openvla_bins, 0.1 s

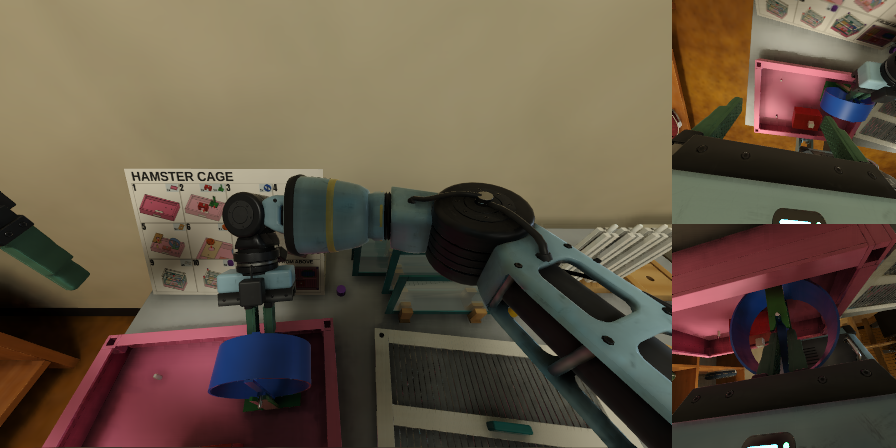R -118 194 362, 6 100 1, 100 -6 6, 11. L -329 51 226, -1 72 70, 100 1 0, 110. Base. Head 0 45. Camera 1278, 0 -71 -71

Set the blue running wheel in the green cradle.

128 128 128 128 128 128 70 128 128 128 128 128 128 255 128 128 128 128 128
